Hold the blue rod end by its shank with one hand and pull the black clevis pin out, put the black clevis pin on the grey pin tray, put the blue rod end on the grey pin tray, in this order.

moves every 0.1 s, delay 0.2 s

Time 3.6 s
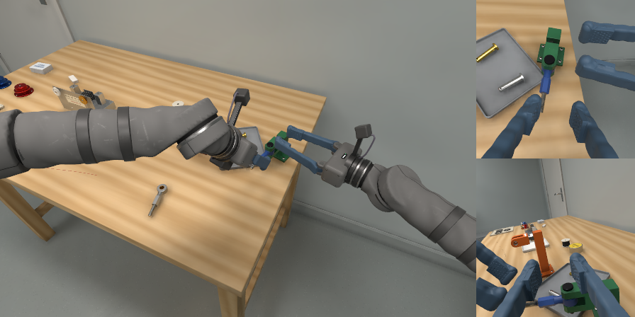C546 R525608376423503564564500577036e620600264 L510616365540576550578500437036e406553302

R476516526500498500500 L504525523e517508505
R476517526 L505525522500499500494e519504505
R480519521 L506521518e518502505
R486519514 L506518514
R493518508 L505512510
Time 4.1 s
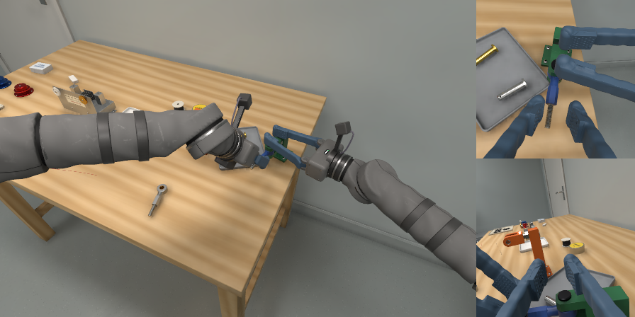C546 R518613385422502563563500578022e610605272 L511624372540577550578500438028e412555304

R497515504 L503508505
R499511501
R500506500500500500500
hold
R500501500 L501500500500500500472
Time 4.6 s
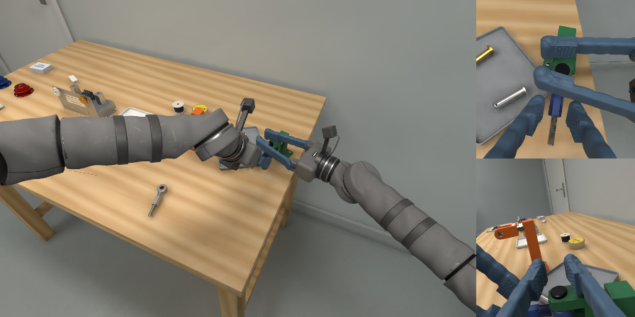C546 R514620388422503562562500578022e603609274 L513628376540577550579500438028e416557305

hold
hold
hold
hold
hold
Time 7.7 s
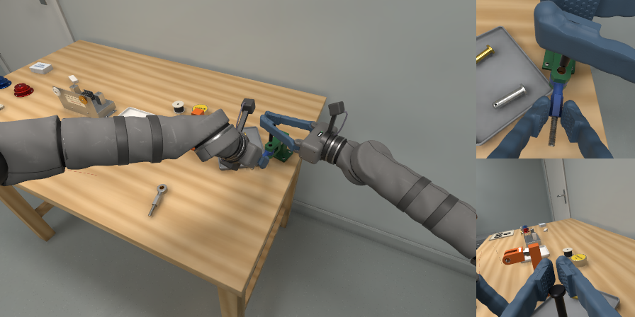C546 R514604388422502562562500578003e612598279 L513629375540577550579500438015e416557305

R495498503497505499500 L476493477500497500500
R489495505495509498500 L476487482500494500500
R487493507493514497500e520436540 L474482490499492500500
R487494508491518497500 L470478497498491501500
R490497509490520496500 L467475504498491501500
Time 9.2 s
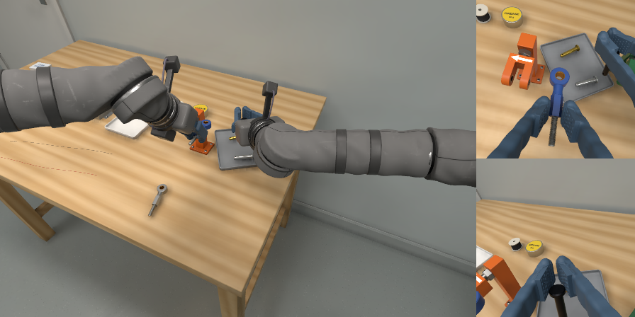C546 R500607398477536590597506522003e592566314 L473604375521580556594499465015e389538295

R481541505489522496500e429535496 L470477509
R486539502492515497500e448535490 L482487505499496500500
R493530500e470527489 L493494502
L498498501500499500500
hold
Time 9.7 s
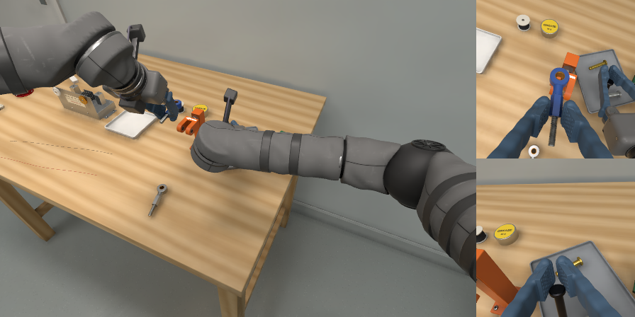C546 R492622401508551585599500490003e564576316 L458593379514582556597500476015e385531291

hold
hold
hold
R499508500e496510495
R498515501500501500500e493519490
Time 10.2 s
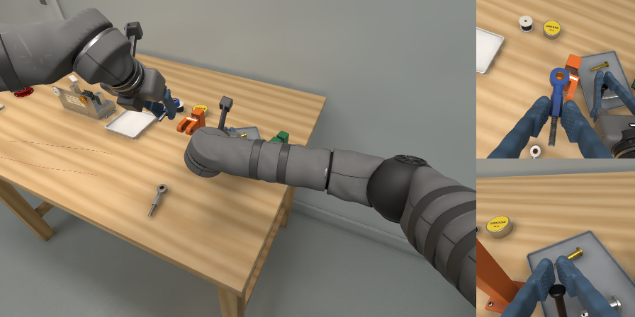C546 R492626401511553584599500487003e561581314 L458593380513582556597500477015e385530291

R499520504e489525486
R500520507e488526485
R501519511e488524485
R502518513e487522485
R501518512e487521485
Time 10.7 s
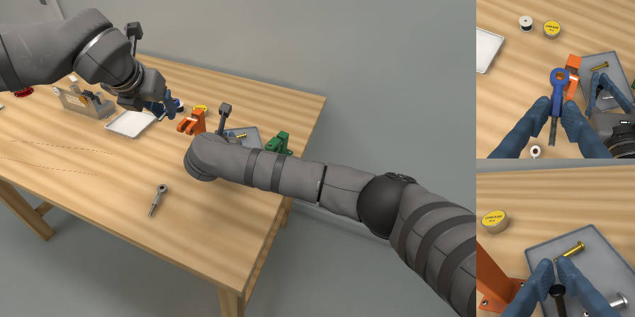C546 R491632403512553584599500486003e558587311 L458593380513582556597500477015e385530291

R501518510e487519485
R501514506e491514489
R501508503e495508493
hold
hold
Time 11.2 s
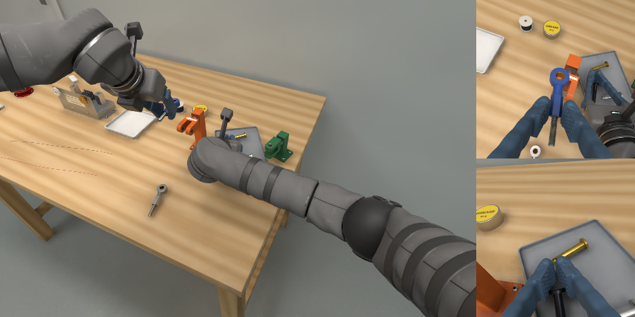C546 R492639407512553584599500486001e553594305 L458593380513582556597500477015e385530291

hold
R500500500500500500510
R500500500500500500505
hold
hold
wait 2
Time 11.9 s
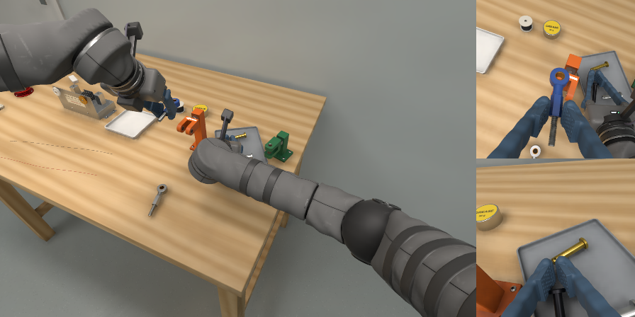C546 R492639407512553584599500486010e552595305 L458593380513582556597500477015e385530291

R500499500
R500491500e500501499
R500480500e502502499
R504465498500498500503
R510453496500496500506 L502500500
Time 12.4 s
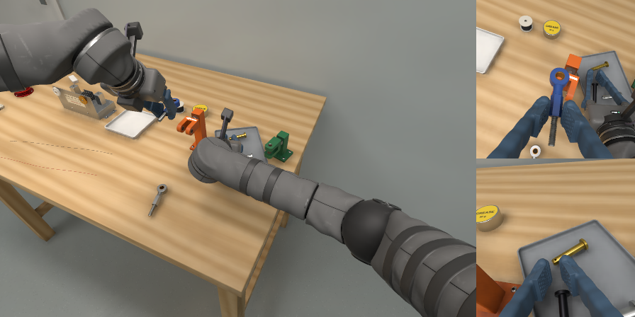C546 R492638407512553584599500486011e552595305 L458593380513582556597500477015e385530291

R518445494500493500500 L510502504500501500500
R525442492500490500511 L520504508500502500500
R534446489499487500500e557498497 L535507515500503500500
R541451489500484500506e562502489 L546509520501504500500
R544463489500484500500 L549511522501505500500
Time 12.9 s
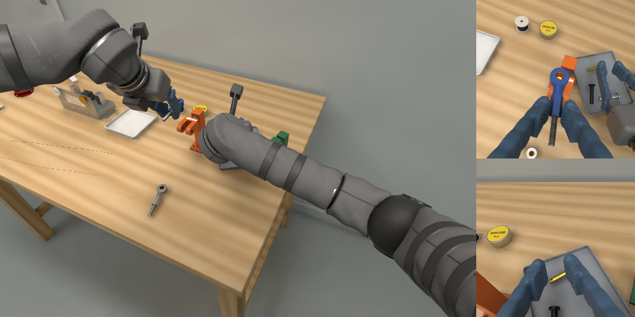C546 R497619405505553585600500494022e563594306 L461593381514582555597500476015e386531292

R542474491500485500500e554505481 L545512520501505500500
R537481491500486500505e532523471 L539513518501504500500
R534484492500487500500e498548456 L535514517501504500500
R535488493501487500500e461565445 L533516516
R539491494501489500500e429566442 L531519516500503500500
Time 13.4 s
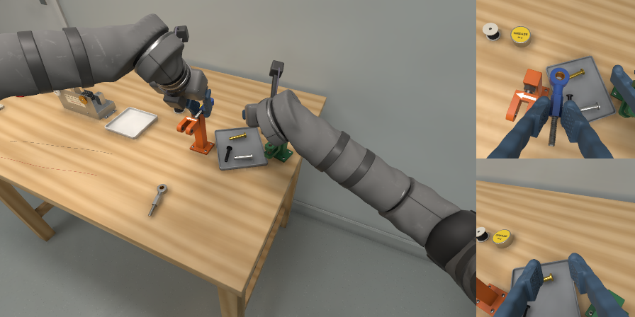C546 R512606401487554583599500515033e584596300 L478598389517582555595500470015e401534301

R544496494501489499505e407552448 L530521516500503500500
R549499492500489499500e395531461 L530526517500504500500
R552502490500487499500e400509478 L531533518501504500500
R549503489500487499500e422494495 L533539520501505500500
R541503489500488500500e450487506 L534545522501505500500
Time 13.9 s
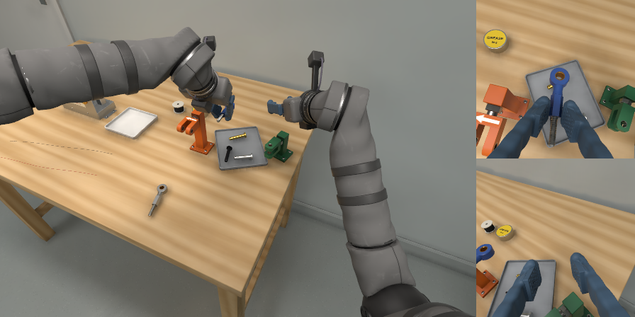C546 R528601398473553580595500532038e560617281 L491606395519582553594500466015e414540306

R529501492500490500500e473488510 L532548521501505500500
R516499495500494500503 L527549518
R506499498 L520545514
L513540509501501500500
L508530506
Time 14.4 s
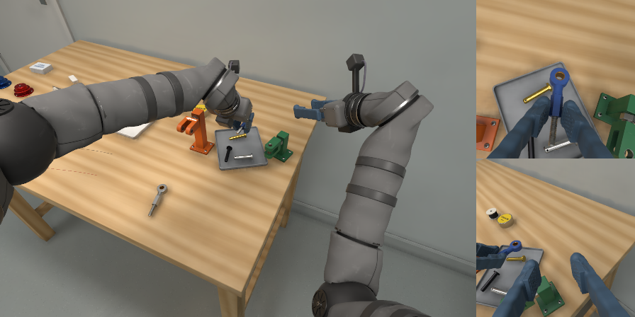C546 R541602395461552576589500545038e540615281 L503624403523582552592500460015e432552309

hold
L501509501
hold
hold
L500500500
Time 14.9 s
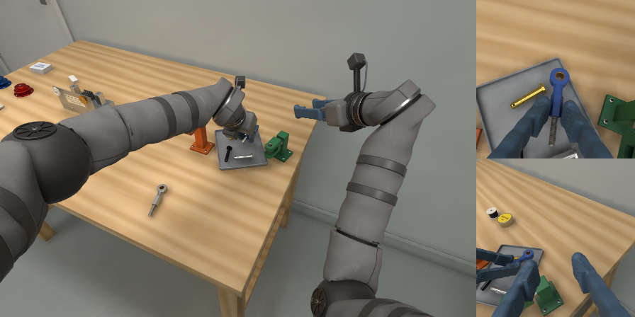C546 R542601395461553576589500545041e540614282 L505633405523582553591501460015e440559308

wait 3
L500507500
L500515500
L500519500
L500518500
hold
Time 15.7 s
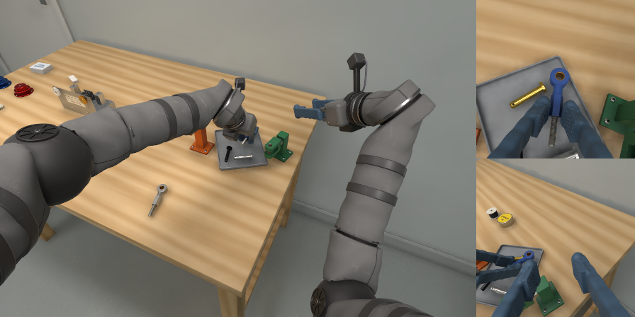C546 R542601395461553576589500545041e540614282 L505635405523582552591500459015e441561307

L500506500
hold
hold
hold
hold
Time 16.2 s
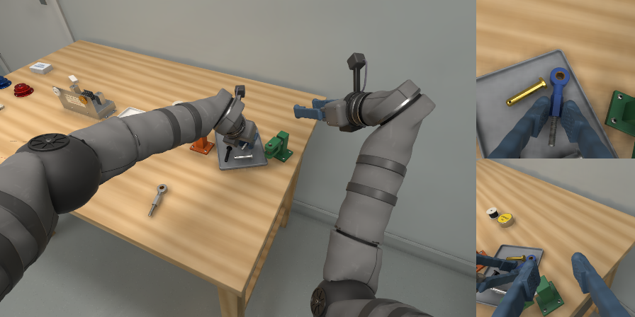C546 R542601395461553576589500545041e540614282 L505640405523582553591501460015e442563307

L500501500500500500510
L500501500500500500508
hold
hold
hold
hold
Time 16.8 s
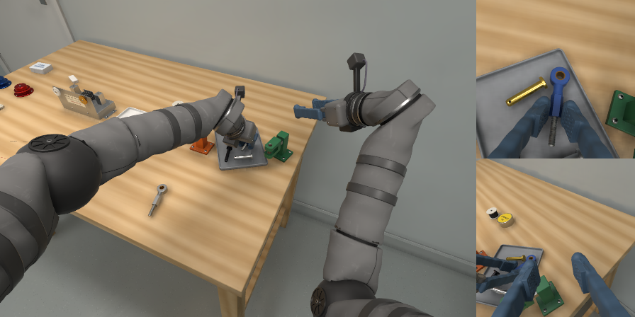C546 R542601395461553576589500545041e540614282 L505640405523582553591501460017e442564306

L500495500
L500487500
L499477498500500500504
L497467494
L494459486499500500514
L489455477e456471503
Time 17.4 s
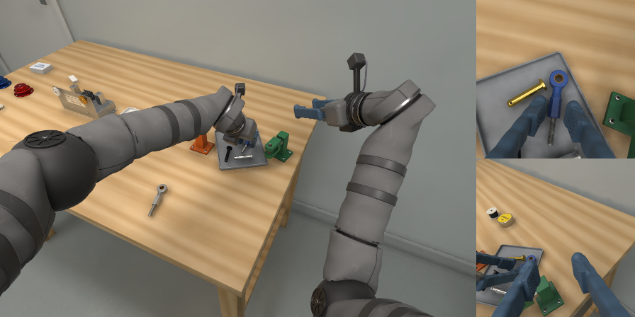C546 R542601395461553576589500545041e540614282 L505637405523582553591501460023e441562307

L486454470499500500514
L484455466
L485460468500500500504
L488468472
L491478480
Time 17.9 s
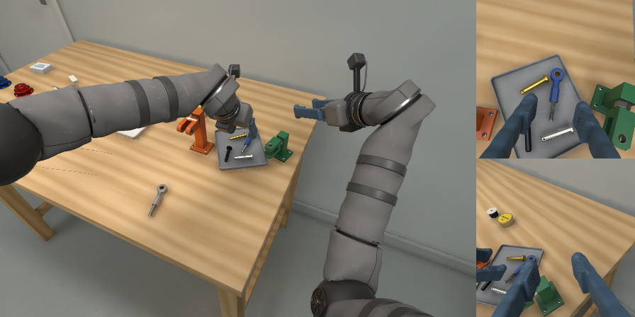C546 R542601395461553576589500545041e540614282 L502620397523582553592501460046e426550308

L495487489
L498494495
hold
hold
hold
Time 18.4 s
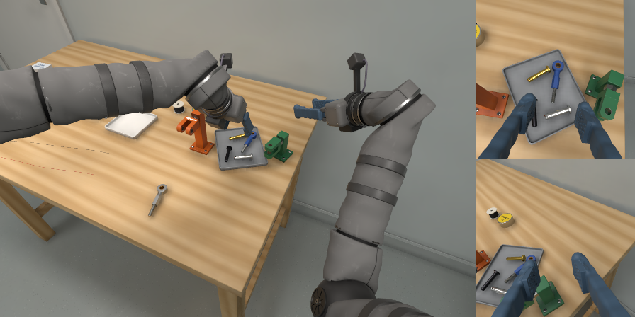C546 R542601395461553576589500545041e540614282 L498611389523582553592501460050e417544307

hold
hold
hold
hold
hold
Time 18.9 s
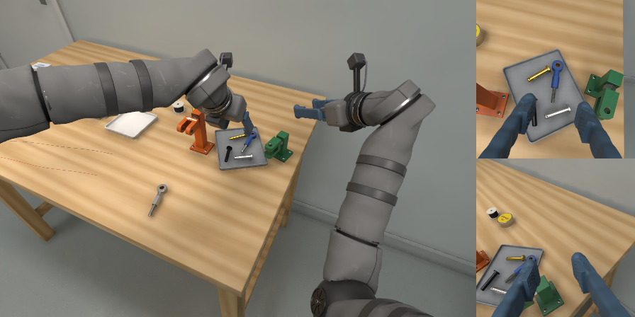C546 R542601395461553576589500545041e540614282 L498611389523582553592500460050e417543307

hold
hold
hold
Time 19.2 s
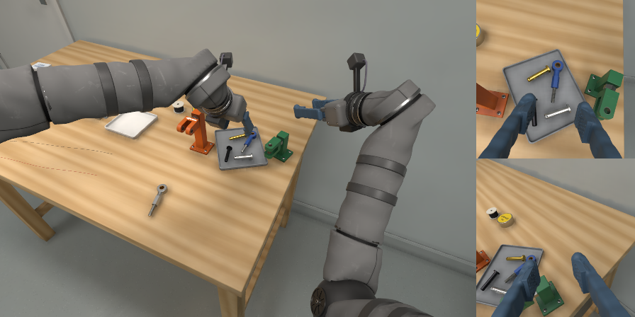C546 R542601395461553576589500545041e540614282 L498611389523582553592500460050e417543307

hold
hold
hold
hold
hold
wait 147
done
